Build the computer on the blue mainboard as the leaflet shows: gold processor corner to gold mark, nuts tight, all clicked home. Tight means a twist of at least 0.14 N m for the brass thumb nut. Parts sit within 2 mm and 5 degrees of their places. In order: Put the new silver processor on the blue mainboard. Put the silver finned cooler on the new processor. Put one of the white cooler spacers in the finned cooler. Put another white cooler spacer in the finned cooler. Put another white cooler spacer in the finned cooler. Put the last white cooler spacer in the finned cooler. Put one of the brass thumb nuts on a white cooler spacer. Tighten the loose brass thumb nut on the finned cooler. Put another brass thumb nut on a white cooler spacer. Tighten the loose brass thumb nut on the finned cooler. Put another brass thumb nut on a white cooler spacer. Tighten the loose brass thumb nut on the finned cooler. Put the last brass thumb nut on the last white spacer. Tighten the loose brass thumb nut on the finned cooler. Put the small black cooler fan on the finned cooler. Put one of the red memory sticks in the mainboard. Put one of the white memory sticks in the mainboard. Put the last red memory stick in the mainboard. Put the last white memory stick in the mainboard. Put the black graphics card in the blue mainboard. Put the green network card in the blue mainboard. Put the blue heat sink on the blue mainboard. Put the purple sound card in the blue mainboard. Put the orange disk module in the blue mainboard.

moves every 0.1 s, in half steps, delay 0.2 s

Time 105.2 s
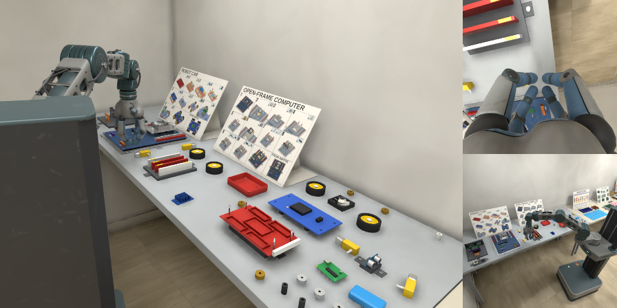C523 R416619551500600500407500537019t500481658i519500658m500519658r481500658e410539481

B500500429
B500500425
B500500422
R502500498 B500500420
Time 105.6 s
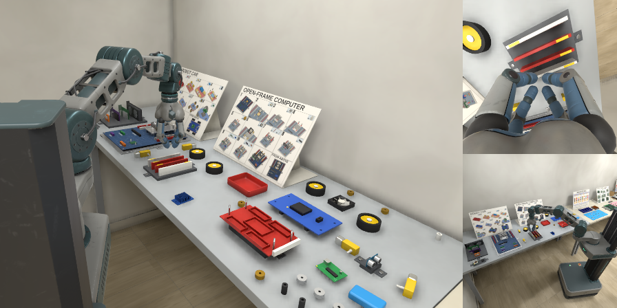C523 R450619548500600500416500554019t500481658i519500658m500519658r481500658e428539481

B500500419
B500500418
B500500416
B500500416
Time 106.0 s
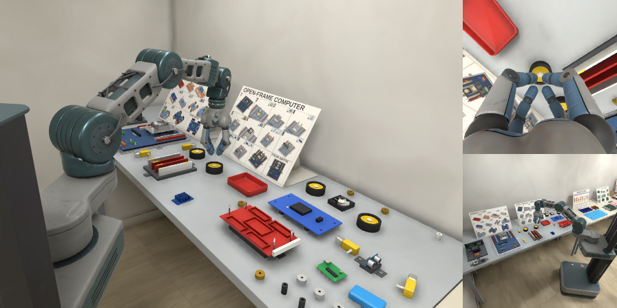C523 R498619532500600500434500575019t500481658i519500658m500519658r481500658e462539473

B500500417
B500500418
B500500418
B500500420
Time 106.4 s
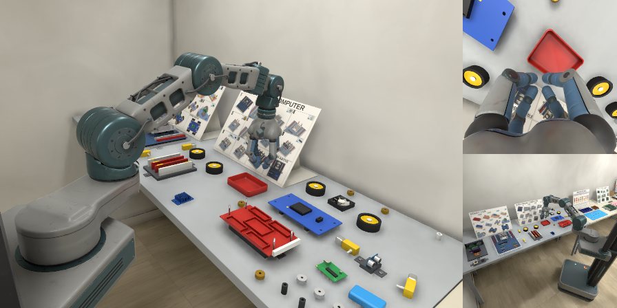C523 R537619506500600500455500589019t500481658i519500658m500519658r481500658e487539458

B500499423
B500499426
B500499429
B500499433
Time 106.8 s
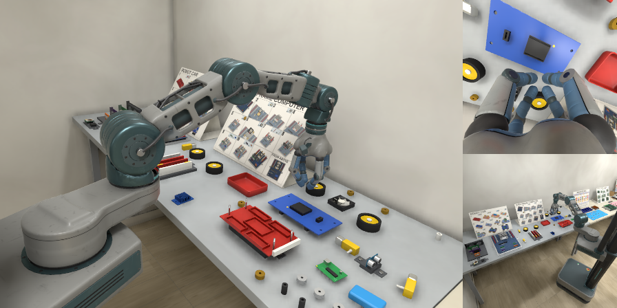C523 R564619478500600500475500597019t500481658i519500658m500519658r481500658e502539444

B500499437
R500498502 B500499441
B500499446
B499499452
